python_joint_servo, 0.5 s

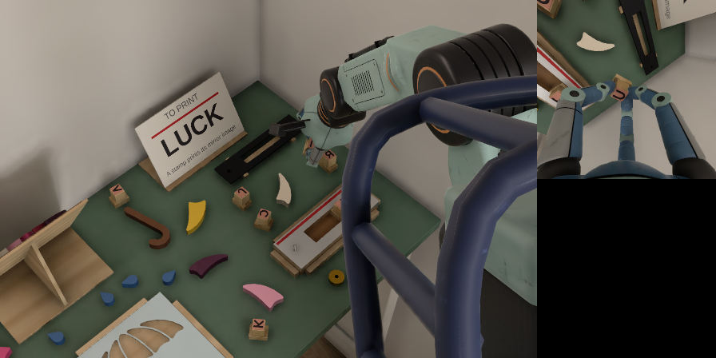R joints 18 29 106 4 14 33, 543 -183 118, 38 -14 -91, 53 -78 34, 12, tips 0 -26 147, 6 5 146, -6 5 146. Torso joints 286. Camera -45 441 1152, 45 -39 -80, -65 -76 1
arm.servo_j([0.309, 0.500, 1.858, 0.062, 0.242, 0.576])
arm.gripper.move(0.012)
arm.move_thumb(0.000, -0.026, 0.147)
arm.move_index(0.006, 0.005, 0.146)
arm.move_middle(-0.006, 0.005, 0.146)
torso.move(0.286)

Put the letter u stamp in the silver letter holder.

arm.servo_j([0.297, 0.417, 2.016, 0.033, 0.199, 1.514])
arm.gripper.move(0.000)
arm.move_thumb(0.000, -0.010, 0.140)
arm.move_index(-0.004, -0.006, 0.138)
arm.move_middle(0.003, -0.007, 0.138)
